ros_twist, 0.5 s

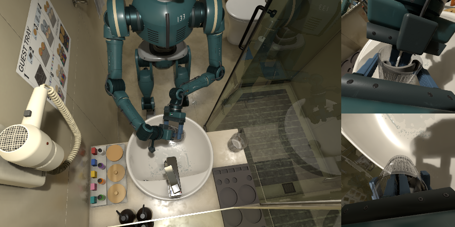R 522 2 916, -10 72 -69, -45 -65 -61, 7. L 527 -17 929, 84 -20 -50, -49 -67 -56, 82. Base. Camera 854 -99 1912, -41 8 -91, 13 99 3

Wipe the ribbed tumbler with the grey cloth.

right_twist: {linear: {x: 0.037, y: 0.002, z: 0.008}, angular: {x: 0.16, y: 1.46, z: -1.56}}
right_gripper: {position: 0.002}
left_twist: {linear: {x: 0.000, y: 0.000, z: 0.000}, angular: {x: 0.00, y: 0.00, z: 0.00}}
left_gripper: {position: 0.073}
cmd_vel: {linear: {x: 0.000, y: 0.000}, angular: {z: 0.000}}
